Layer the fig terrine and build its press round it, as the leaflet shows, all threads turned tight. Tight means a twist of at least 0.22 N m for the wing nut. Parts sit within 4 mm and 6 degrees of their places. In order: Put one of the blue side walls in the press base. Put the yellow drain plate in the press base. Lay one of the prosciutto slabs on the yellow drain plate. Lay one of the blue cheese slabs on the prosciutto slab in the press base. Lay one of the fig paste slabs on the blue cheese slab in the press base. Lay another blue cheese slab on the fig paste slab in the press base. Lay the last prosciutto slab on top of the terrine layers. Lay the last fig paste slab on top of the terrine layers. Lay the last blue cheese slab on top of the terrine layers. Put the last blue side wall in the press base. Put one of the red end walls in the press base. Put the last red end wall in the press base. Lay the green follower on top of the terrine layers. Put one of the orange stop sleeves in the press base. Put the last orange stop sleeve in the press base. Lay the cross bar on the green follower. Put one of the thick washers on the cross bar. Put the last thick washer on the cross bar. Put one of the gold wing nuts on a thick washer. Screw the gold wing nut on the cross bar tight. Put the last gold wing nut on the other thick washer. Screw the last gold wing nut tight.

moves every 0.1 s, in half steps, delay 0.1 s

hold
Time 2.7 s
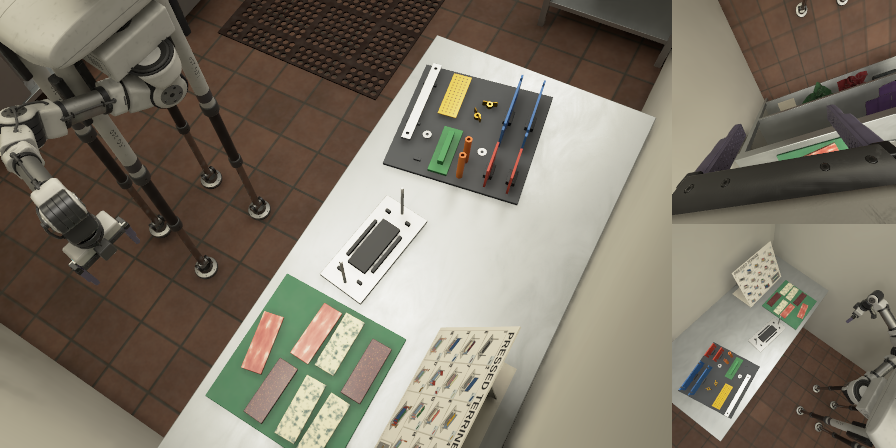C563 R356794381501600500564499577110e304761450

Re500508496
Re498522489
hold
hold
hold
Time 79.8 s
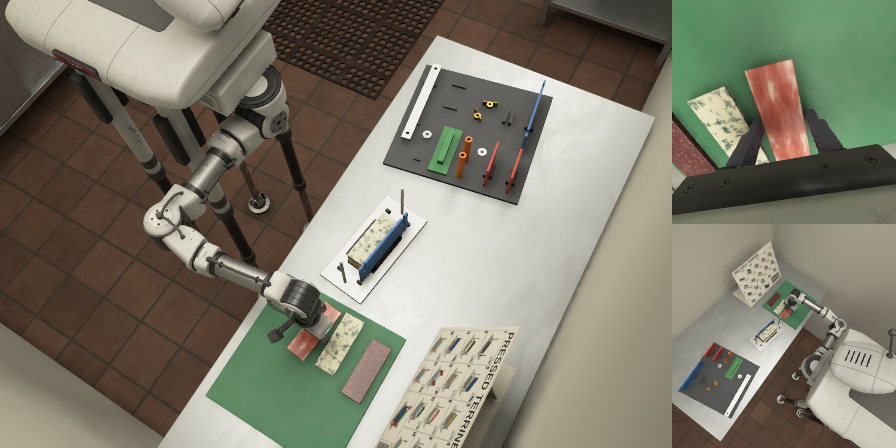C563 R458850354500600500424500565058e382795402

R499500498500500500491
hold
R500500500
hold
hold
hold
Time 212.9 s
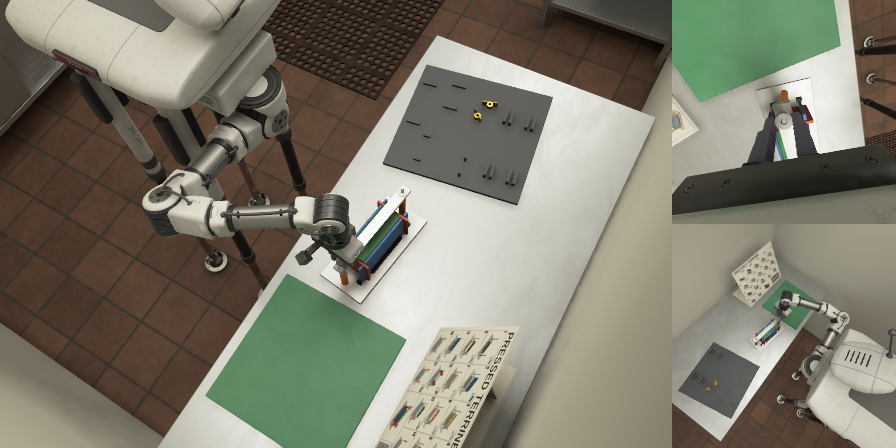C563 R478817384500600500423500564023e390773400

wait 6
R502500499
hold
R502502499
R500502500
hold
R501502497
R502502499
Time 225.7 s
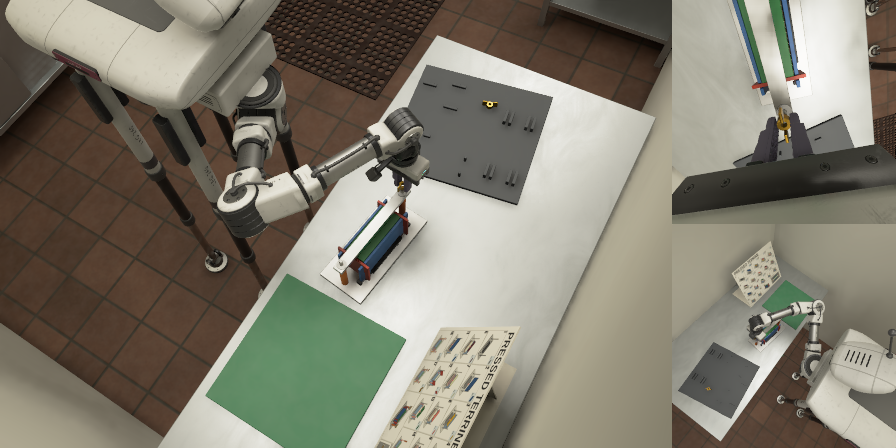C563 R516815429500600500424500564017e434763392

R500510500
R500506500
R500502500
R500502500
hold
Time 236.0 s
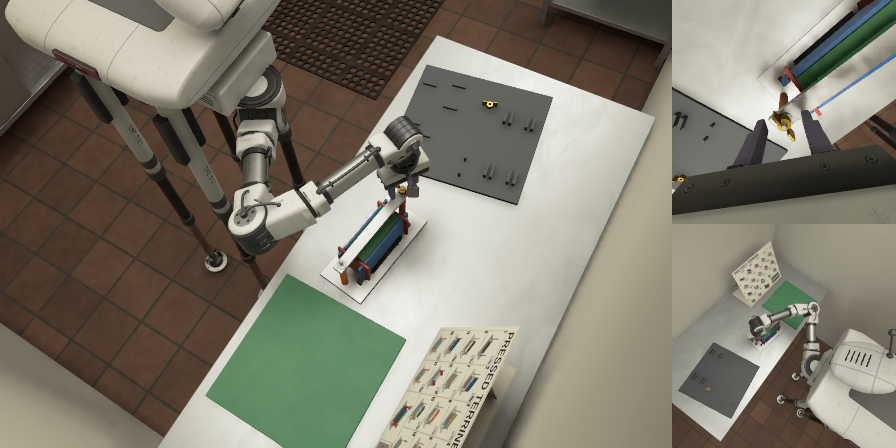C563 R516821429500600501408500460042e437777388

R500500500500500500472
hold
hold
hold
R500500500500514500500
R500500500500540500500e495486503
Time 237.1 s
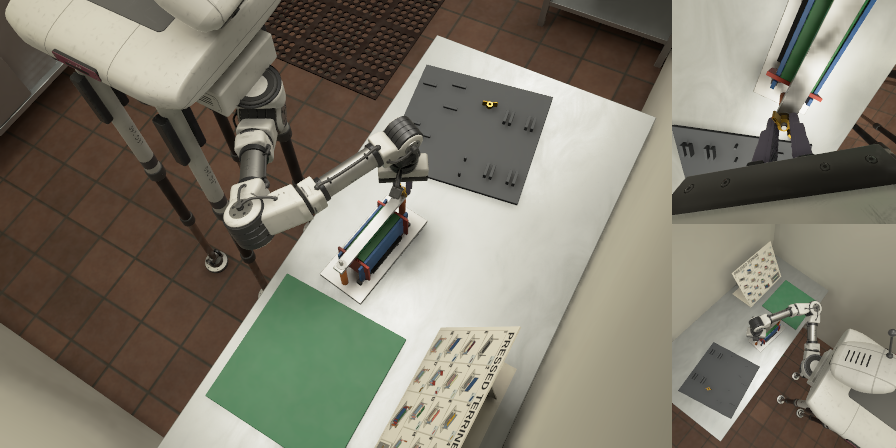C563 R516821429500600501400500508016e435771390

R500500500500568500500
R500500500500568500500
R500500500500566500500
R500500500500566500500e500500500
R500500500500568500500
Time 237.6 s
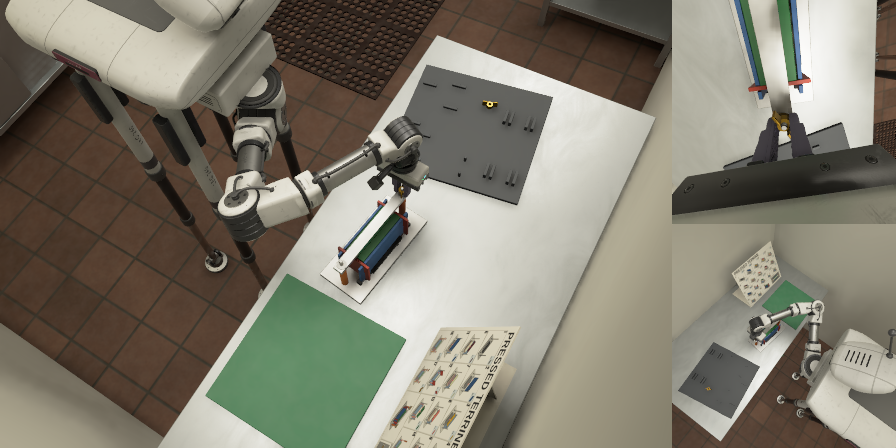C563 R516821429500600501426499568016e433766392

R500500500500568500500
R500500500500568500500e501496502
R500500500500568500500e503508498
R500500500500568500500
R500500500500560500500
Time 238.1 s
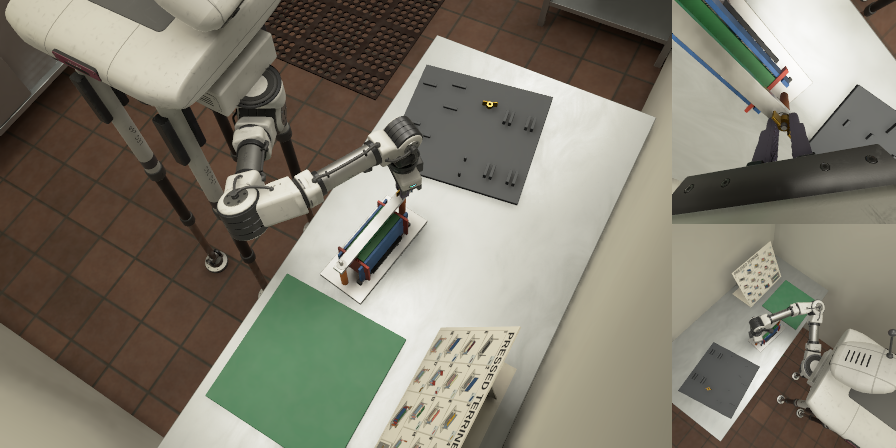C563 R516821429500600501472499596016e433765392

R500500500500544500500
R500500500500494500500
hold
hold
hold
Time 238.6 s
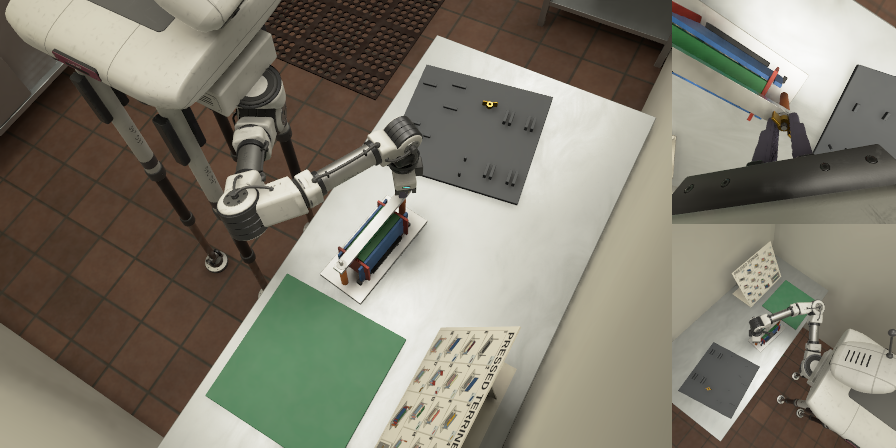C563 R515821429500600501491499600016e433765392

hold
R500500500500500500516
hold
hold
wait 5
R500474500e499484506
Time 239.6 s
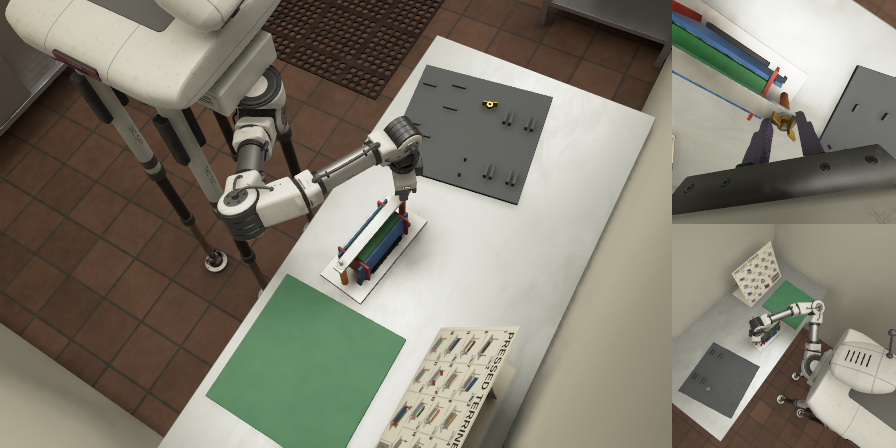C563 R515821429500600501491499600032e433765392

R503452505500500500497e502478508
R522448529500504500500e539498502
R544464553500508500500e573502504
R561490573500510500500e591490514
R565510580500510500500e598488522
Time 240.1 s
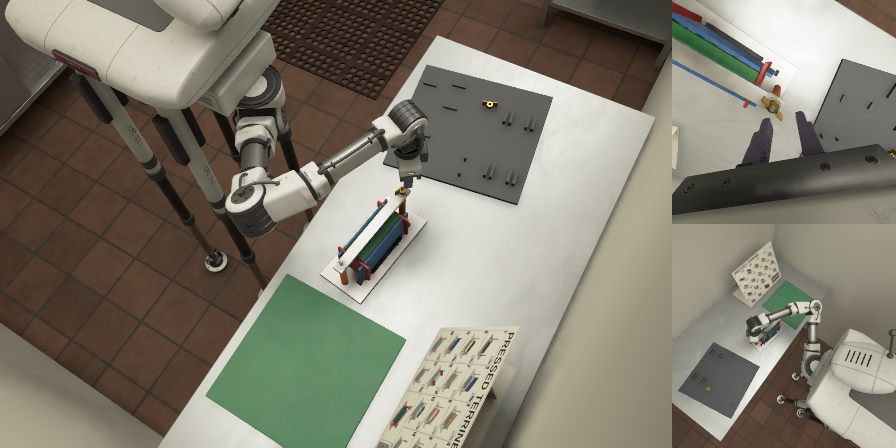C563 R522811436500600501495499600029e445762394

R566524584500510500500e608518518
R566530581499510498500e608526523
R566534581499510498500e600516533
R566532581501510497500e593504541
R566530581502510499500e590504548
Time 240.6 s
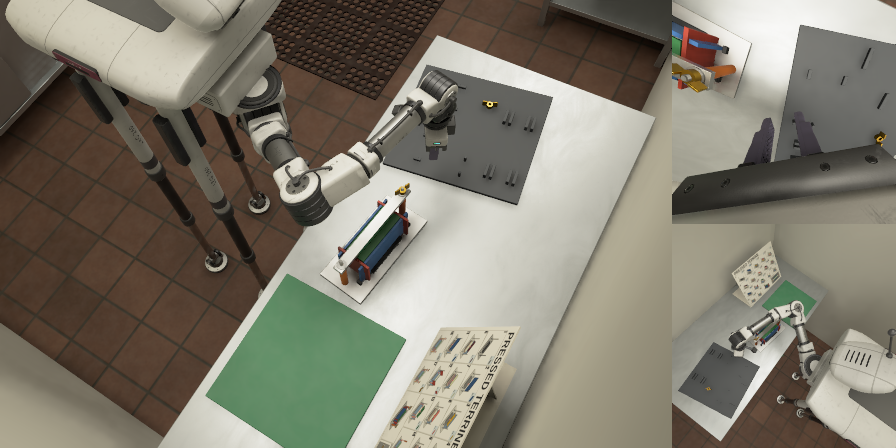C563 R539818458500600500504500600029e472765401

R566532581502510499500e589506553
R566532581500508500500e585510558
R566530581499508498500e583514562
R566532581499508498500e578516565
R566532581502510499500e573516570
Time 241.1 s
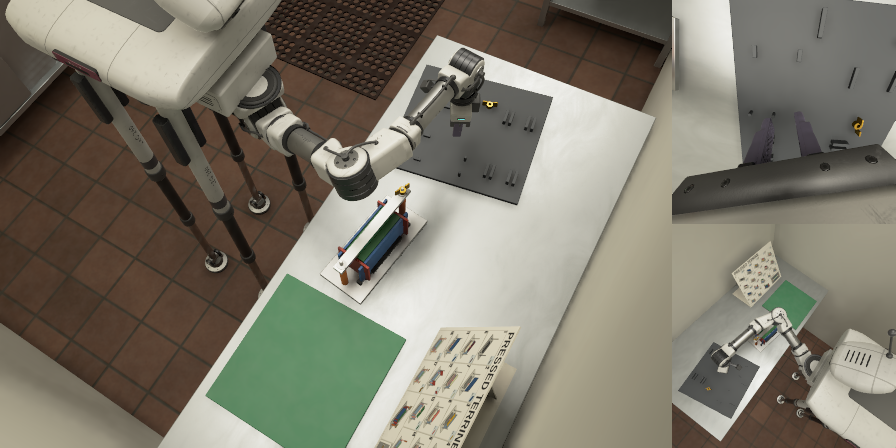C563 R555826477500600500511500599029e491767414

R566532581502510499500e568520573
R565530580501510497500e564522578
R562532577499510498500e558524579
R558532572500510500500e551524579
R551528560
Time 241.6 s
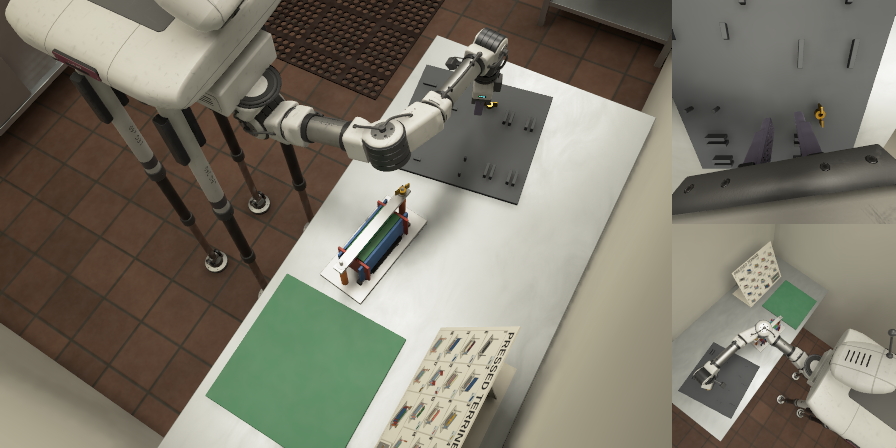C563 R572834498500600500520500598029e509773433

R541524548502504499500
R526518531
R516514518
R507508507
R504504502
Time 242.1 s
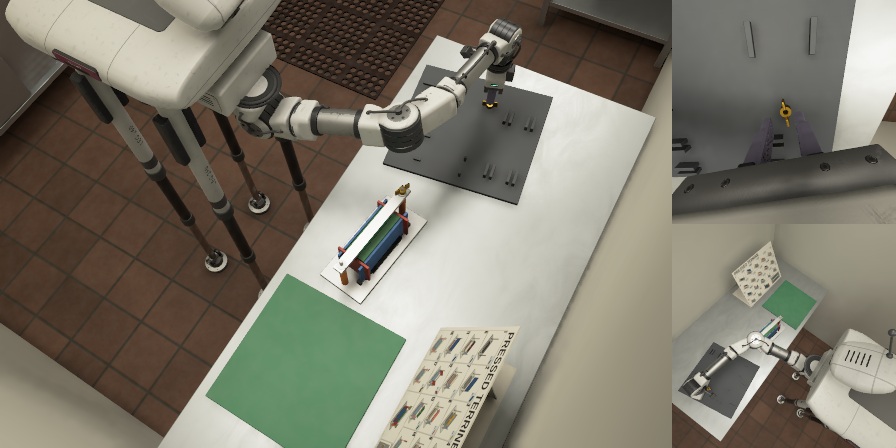C563 R581840509500600500524500597029e516778446

hold
hold
R500510500
R499522498
R499532498
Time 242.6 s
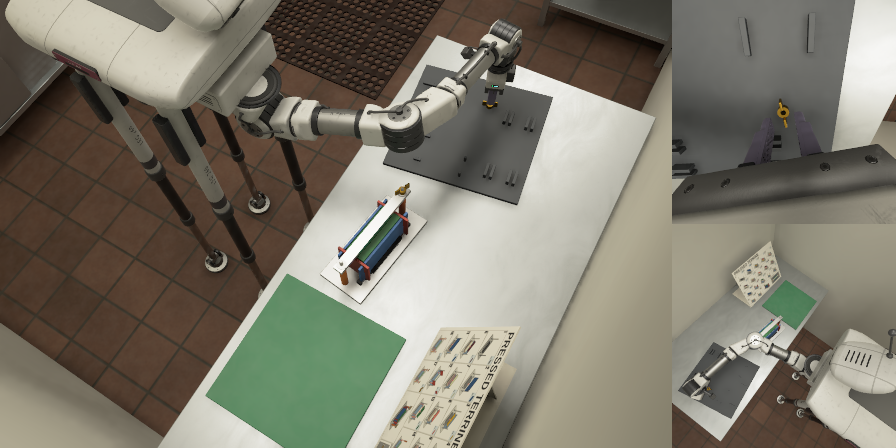C563 R581842509500600500524500597029e516778447

R500534500e503510501
R500532500
R500526500
R500516500
hold
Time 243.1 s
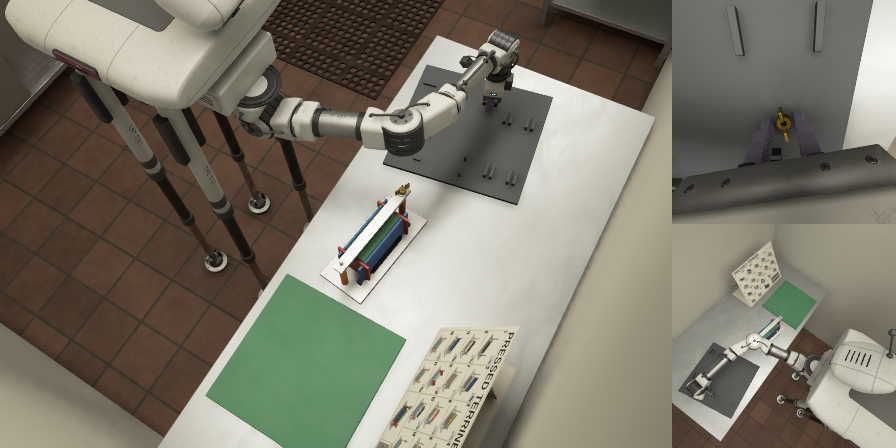C563 R581850509500600500524500597029e517782446

hold
R500498500500500500480
hold
R500500500
hold
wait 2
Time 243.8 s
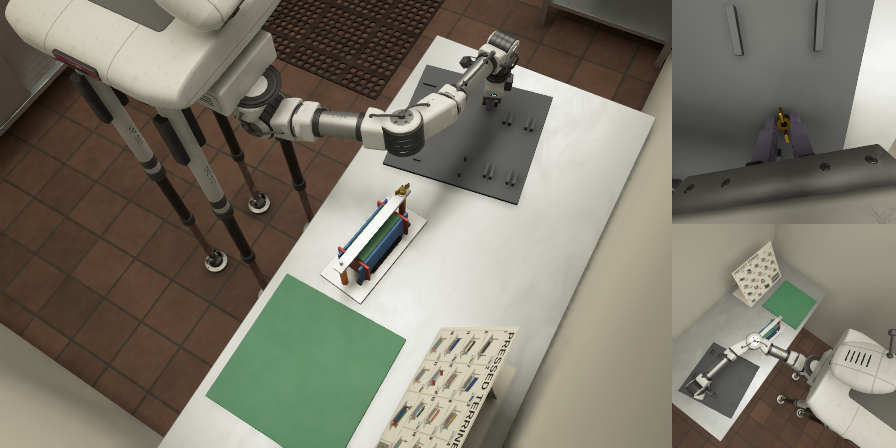C563 R581850509500600500524500597017e517782446

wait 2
R500488500
R495476496
R474464474499496498500
R450460449499490498500e464464433
R432460431500482500500e451462417
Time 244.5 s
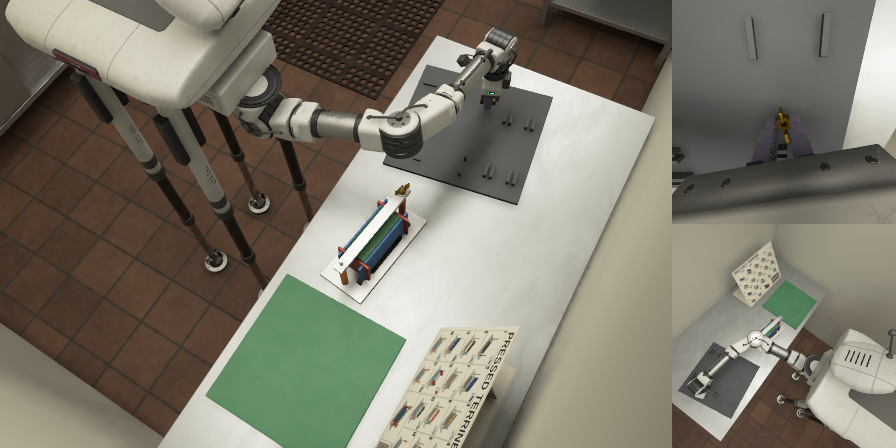C563 R578845506501600500522500598017e516780444

R424462427499476503500e445470414
R422466423499476503500e438474414
R422466423498478501500e434476419
R421466422498478501500e426478421
R421466422499478503500e422480426
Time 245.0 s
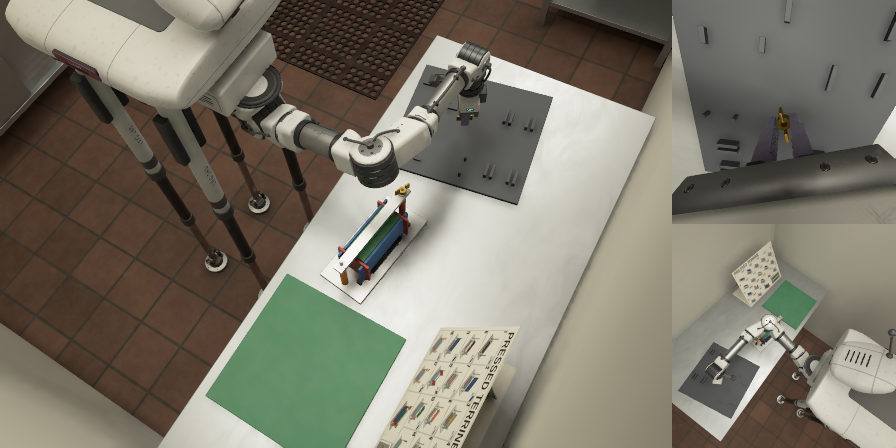C563 R556834485501600500500500600017e496771418

R421466422499478503500e418484431
R422466423499478503500e413486434
R422466423500478500500e407490440
R422466423500478500500e402494443
R421466422499476503500e400500449
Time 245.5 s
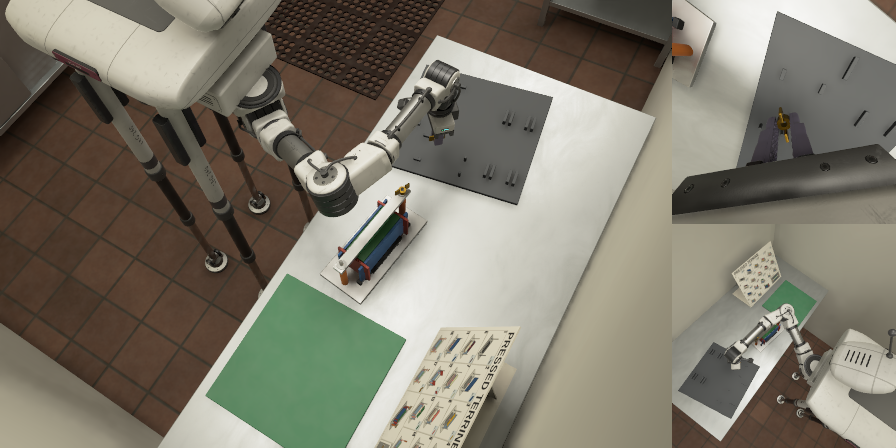C563 R538826467501600500483500598017e478768404

R421468422499476503500e397502455
R423468421499476503500e394506462
R425468420498476501500e393512467
R426468418498474501500e391520471
R428470417499474503500e392524477
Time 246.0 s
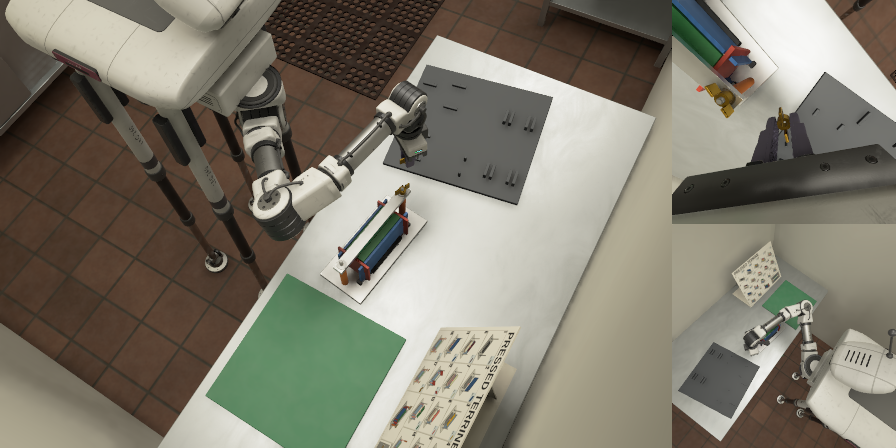C563 R518818447501600500462501592017e451769392

R429470415499476503500e387504492
R432472413499478503500e384490503
R432472413501480502500e382482514
R436476410501482502500e389488519
R440478406500482500500e408498522
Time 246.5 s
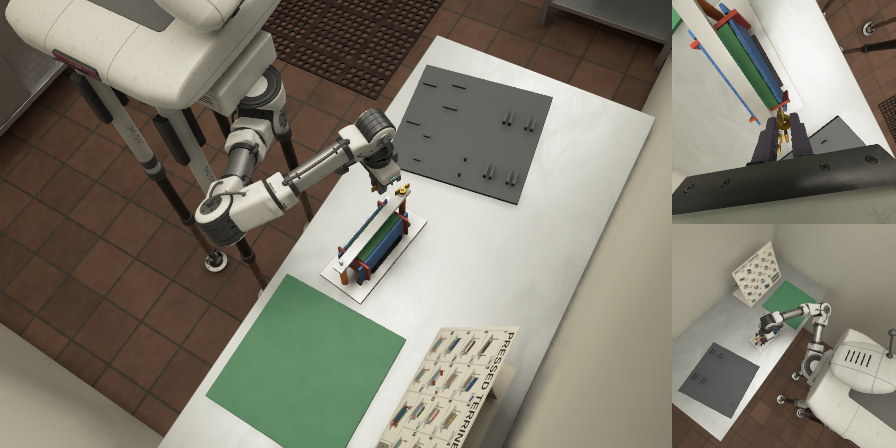C563 R498810422500600500443500582017e415769392

R445480402498480501500e417492525
R450484399498478501500e429492525
R453488400498478501500e438484529
R456496402500478500500e450498521
R459504410500478500500e462512514
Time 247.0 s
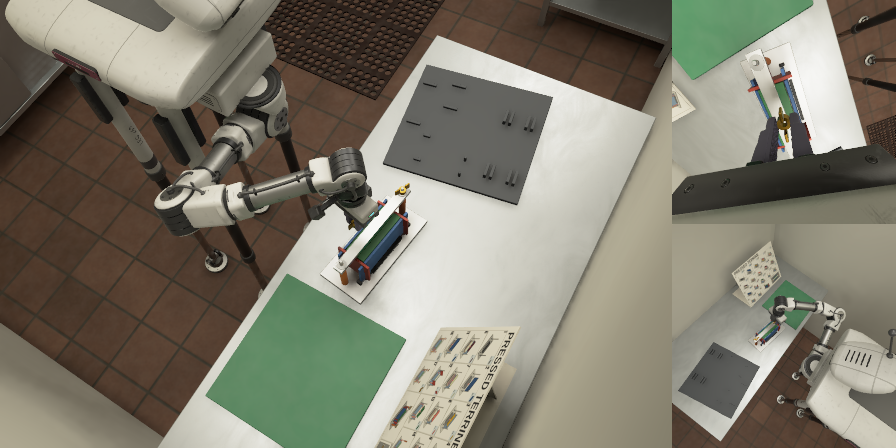C563 R486806399500600500430500571017e400768397

R466520429498484501500e469502514
R474530450e476492515
R486530473e486498508
R496526490500500500500e494506501
R502516499e499506498
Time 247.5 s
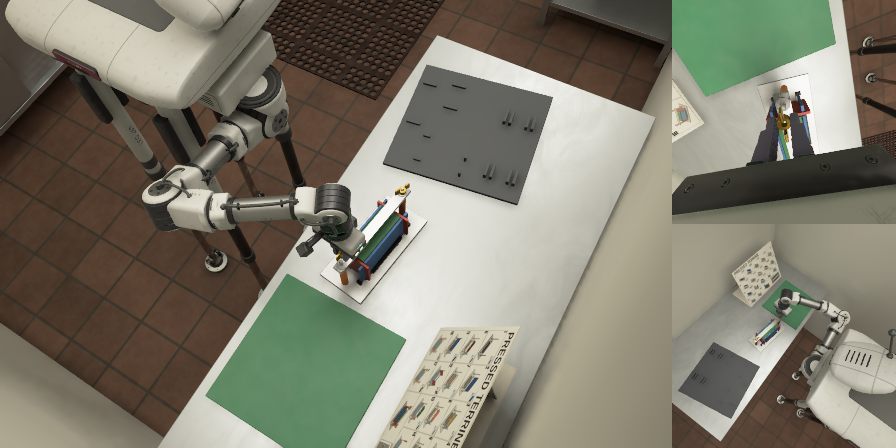C563 R479812385500600499424500564017e392769401

hold
hold
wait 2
R497500499
R496502498
R495504496
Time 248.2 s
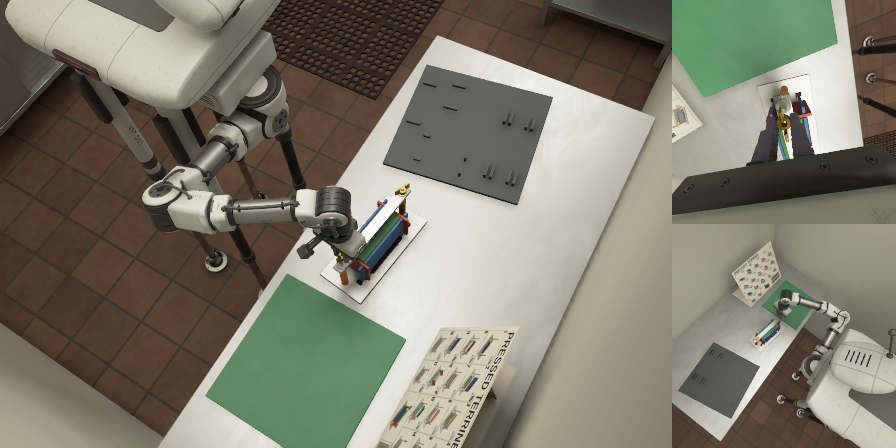C563 R479813385500600500424500564017e392769401

R495506496502500499500
R495506496
R495506496
R495506496
R499508498
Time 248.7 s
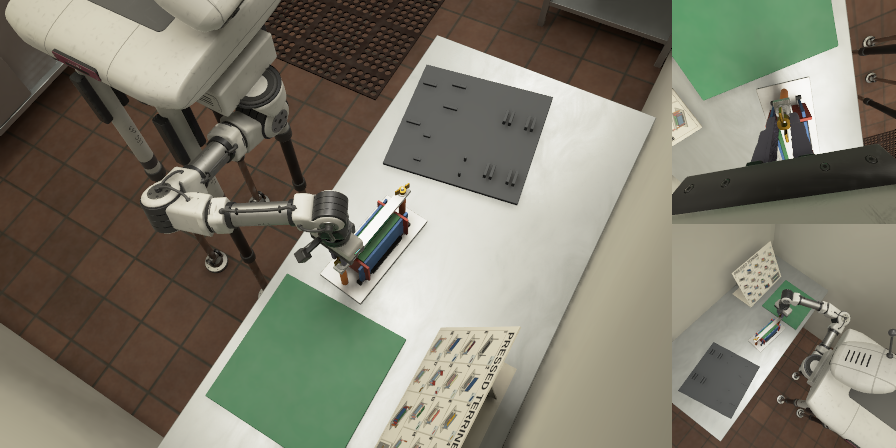C563 R478815384501600500424500565017e390771401

R500508500
R500506500
R500504500
R500504500
hold
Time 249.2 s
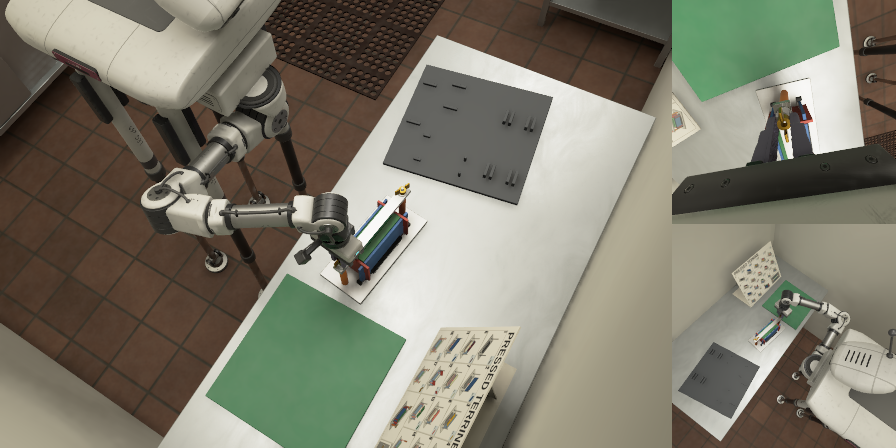C563 R478817384501600500424500564017e390772401

hold
R500500500
R500502500
R500504500
R500506500
R500508500
R500510500
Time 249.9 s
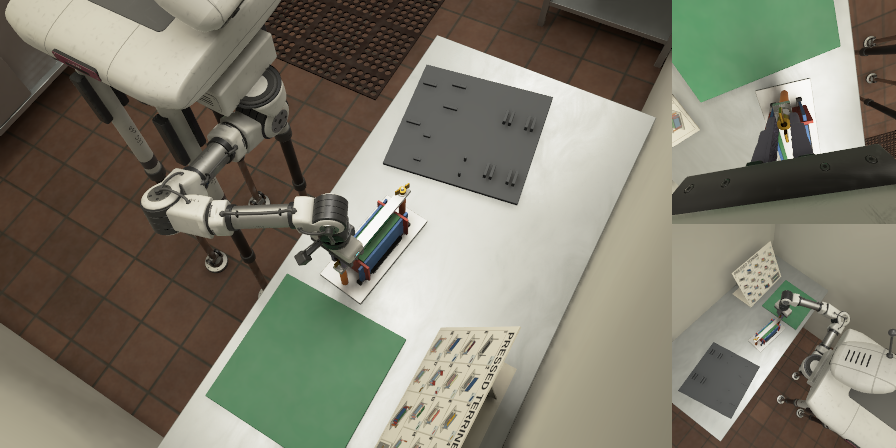C563 R478817384501600500424500564017e390773401

R500508500
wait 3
R500500500
R500502500
R500504500
R500504500500508500500
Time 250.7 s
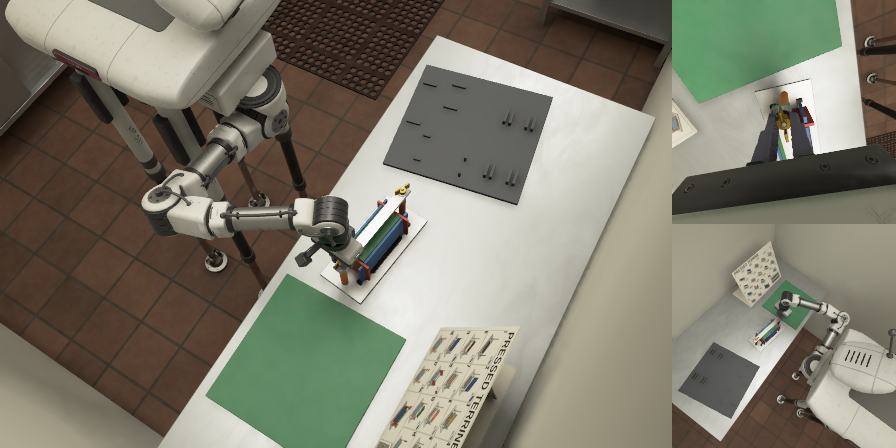C563 R478819384500600500424500564017e390774400

R500504500500546500500e497484507
R501504502500582500529e497470511
R500504500500566500500
hold
R500504500500506500500
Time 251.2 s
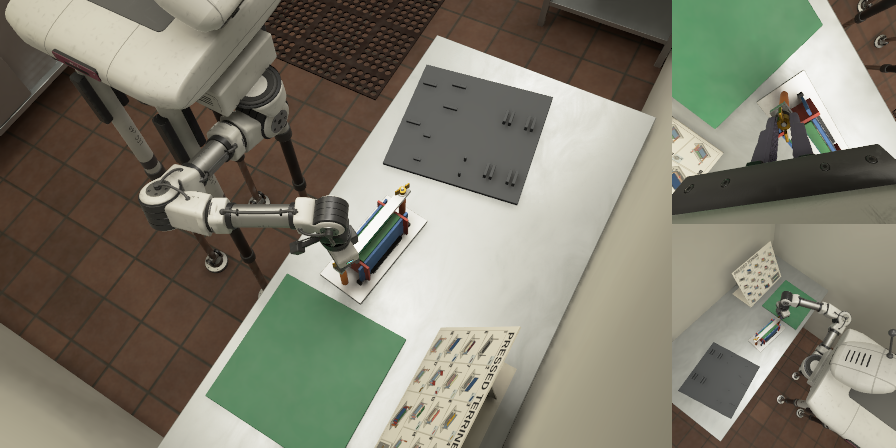C563 R477819384500600500454500589017e390770402

hold
hold
R500498500
R502492496
R508484490500498500500
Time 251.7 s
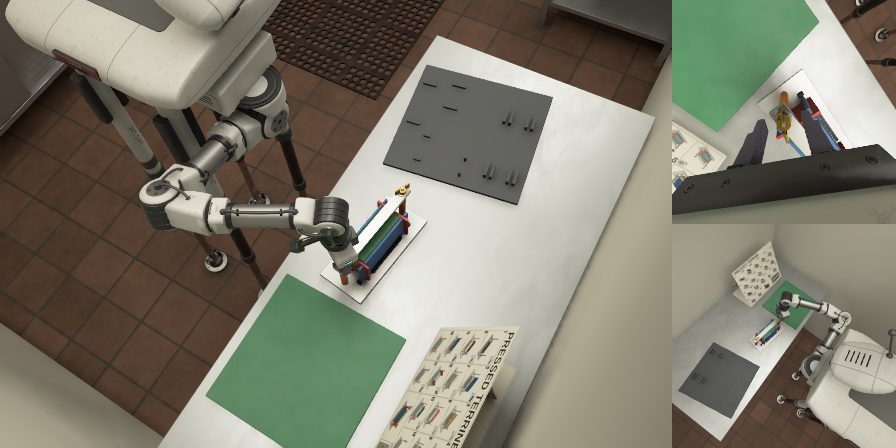C563 R478820384500600500456500590046e390770402

R525484494500494500500
R541490498500490500500e539490483
R545498493500486500500e541494482
R535500481500484500500
R517500471500486500500
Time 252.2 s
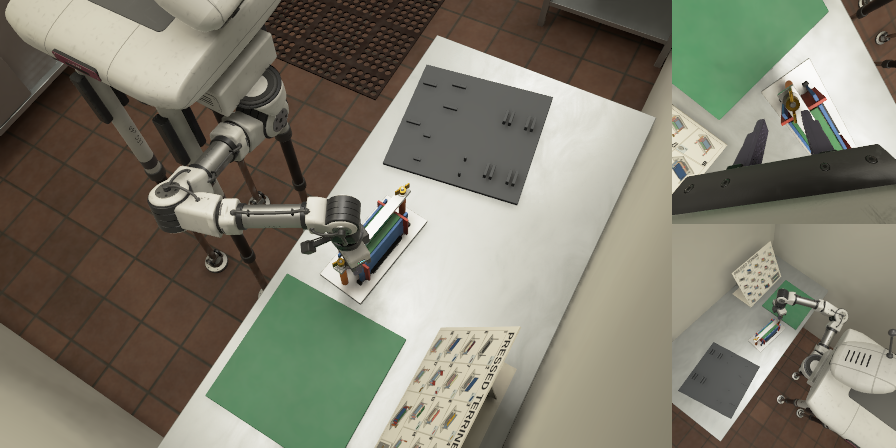C563 R485817382500600500451500587046e396768399

R501500464500486500500
R484500463500486500500
R470502467500486500500
R460500480499486498500e468506513
R460500496500484500500e463502516
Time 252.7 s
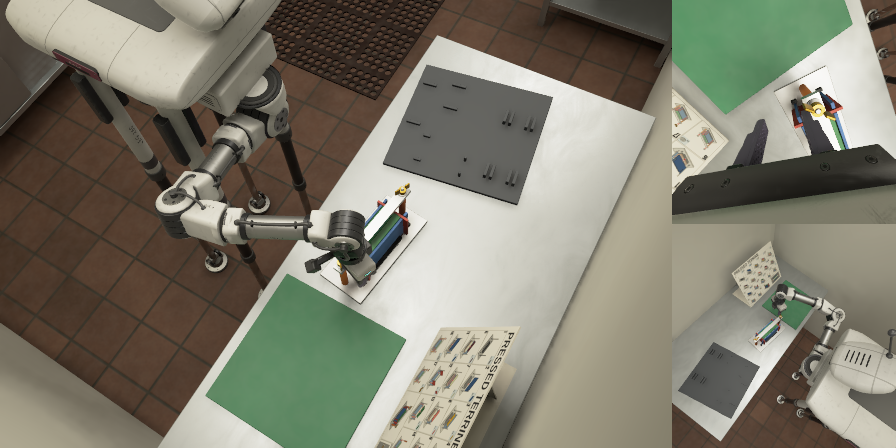C563 R484817374500600501440499580046e398771397

R467500515500484500500
R478502530500486500500
R494502539500486500500
R511500545500486500500
R528500542501484502500e519492493
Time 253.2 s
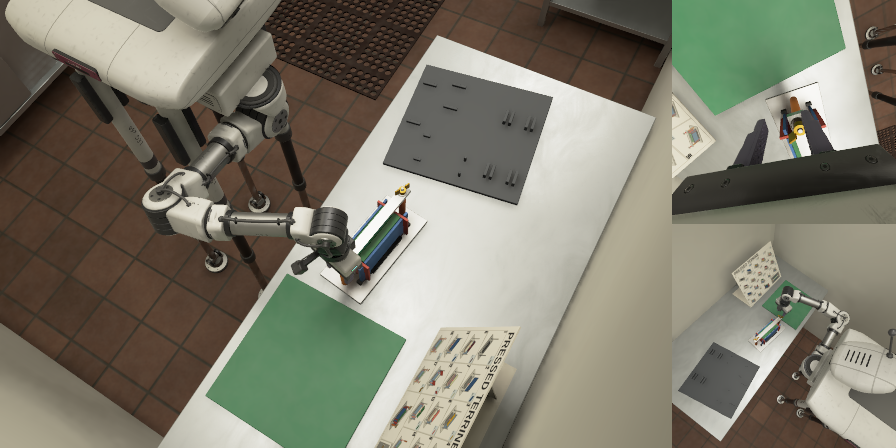C563 R477817378501600501430500571045e391772400

R540500534501484502500
R544500518500486500500
R542500503500486500500
R532500483500486500500
R521500469500486500500
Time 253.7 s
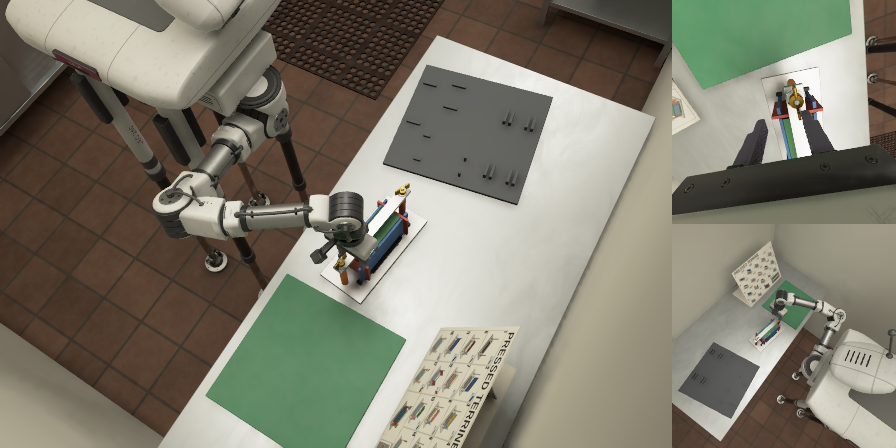C563 R486817385500600501421499561046e398771397

R501502460501486497500
R487502459499486498500e491508501
R472500466500486500500e481502507
R465500477498484501500
R463500497500484500500
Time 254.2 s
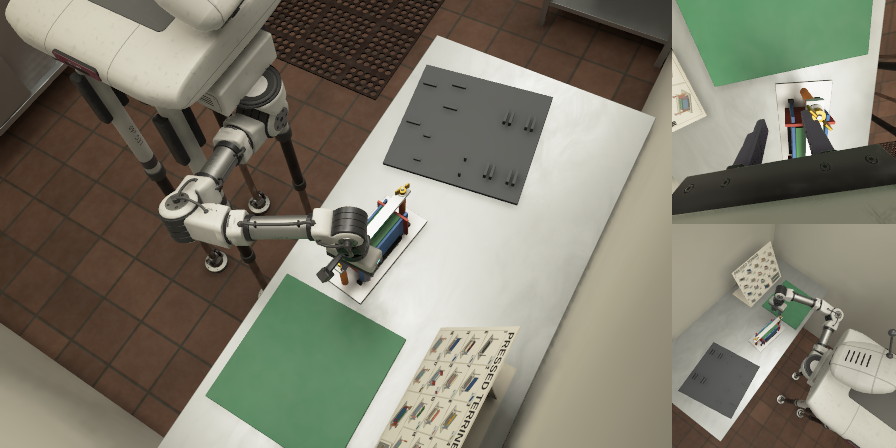C563 R485817376500600501413500549046e397774397

R467500515500486500500
R477502531500486500500
R489502544498486501500
R506500548500484500500e499494503
R520500548501484502500
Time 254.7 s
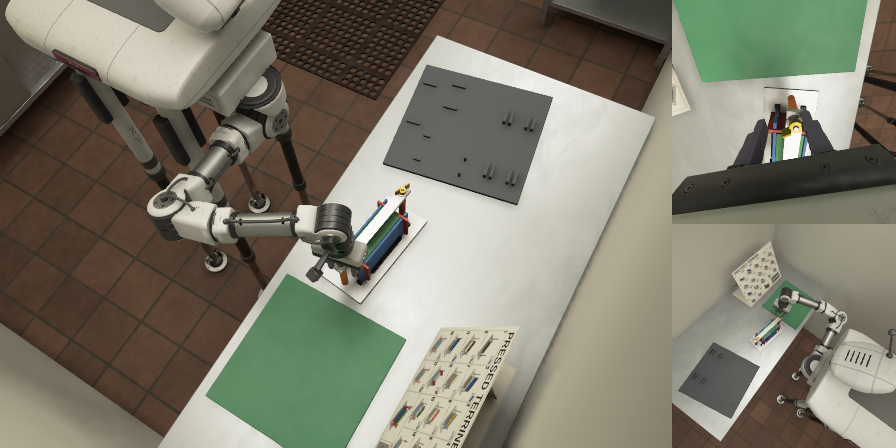C563 R479818380501600500408501538045e392775399

R532500537500486500500
R539500521500486500500
R537500499502486499500
R533500482502486499500
R521500466500486500500
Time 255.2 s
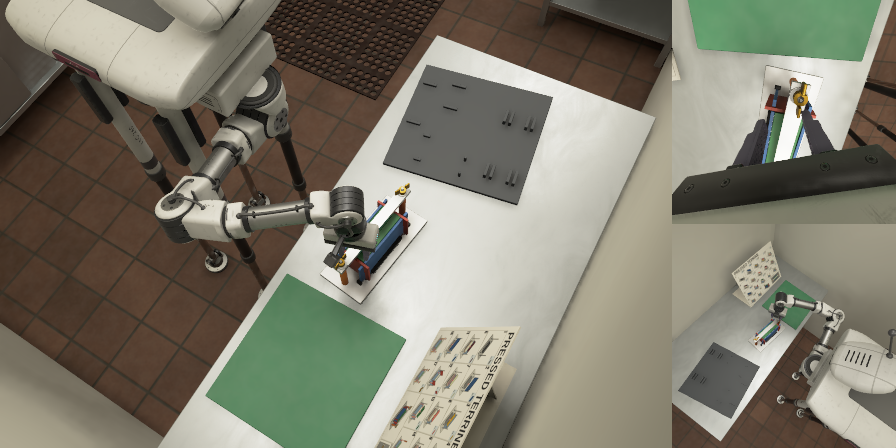C563 R487817387500600501403500524046e400775395

R507500458500486500500e513502494
R490502457500486500500e494502501
R477502463499486498500e483504506
R467500480500484500500e471492513
R464500499500484500500e464476522
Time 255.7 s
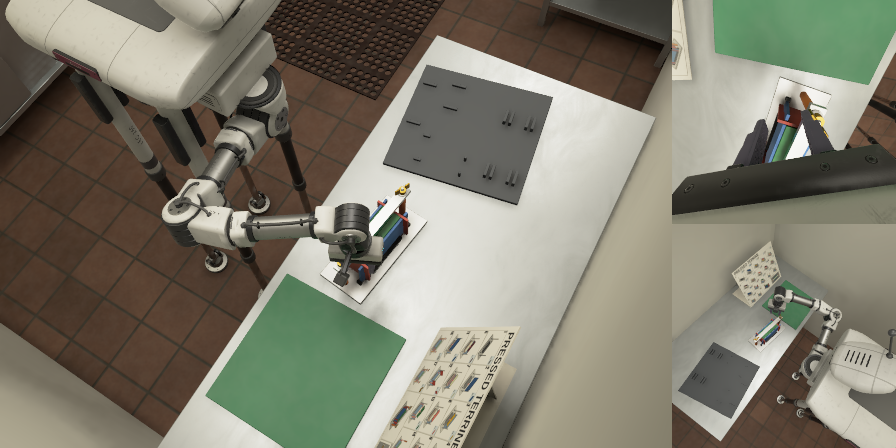C563 R486818378501600501401500512045e398775396

R466500516498486501500e464478522
R471500532498486501500e467492518
R483500545500486500500
R497502553501484502500
R514500550501484502500
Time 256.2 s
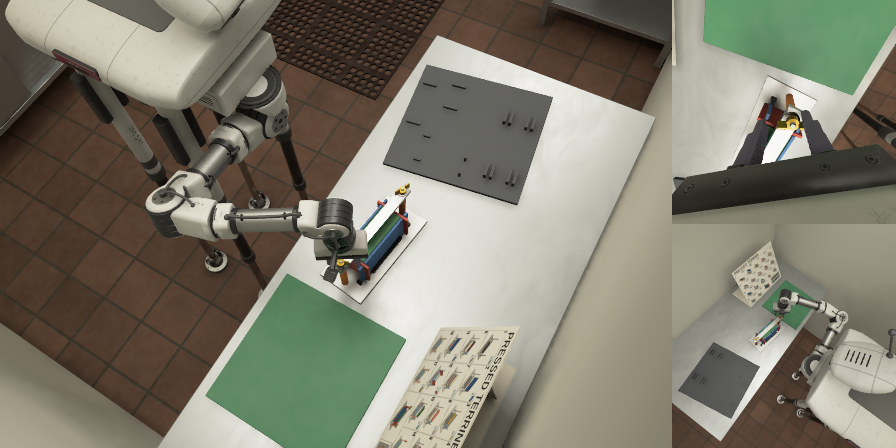C563 R480818383501600500400501500046e392773399

R526500535500486500500
R534500517502486499500e529498487
R535500500502486499500e534496486
R533500482500486500500e531500486
R526502465500486500500e528504488
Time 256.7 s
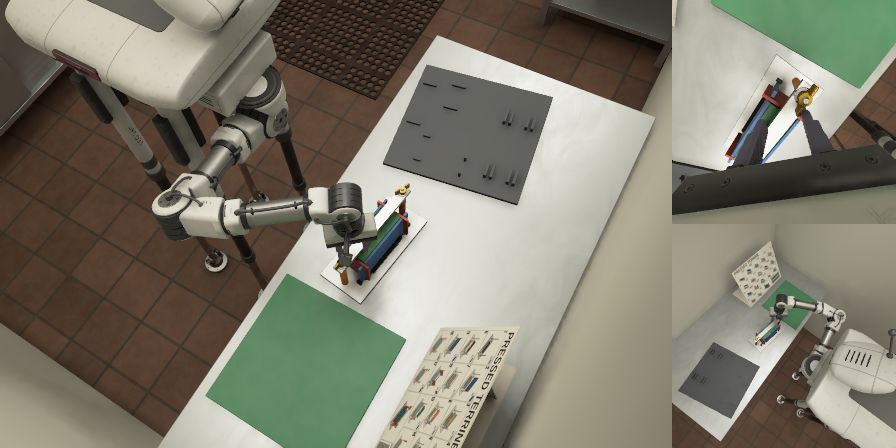C563 R487818390500600501401500485046e399773396

R512502458500486500500
R497500457500486500500
R480500468500484500500
R469500479499484498500
R462500500499486498500
